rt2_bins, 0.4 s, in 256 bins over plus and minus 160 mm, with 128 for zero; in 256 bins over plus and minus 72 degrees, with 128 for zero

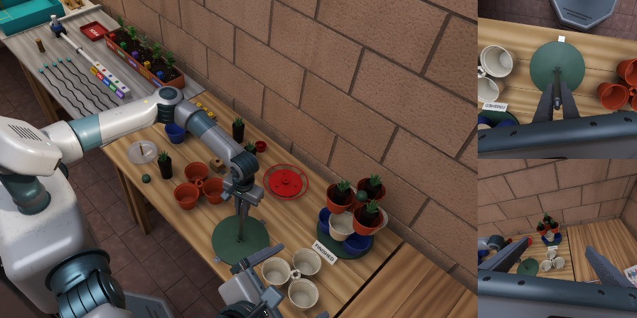R 410 -472 659, 80 18 -57, 1 -96 -29, 128. L 582 -52 190, 0 0 -100, -43 90 0, 15. Base. Camera 152 -647 1340, 37 53 -76, 84 -55 2

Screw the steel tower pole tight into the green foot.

0 128 128 128 128 128 128 0 128 128 128 128 128 44 255 128 128 128
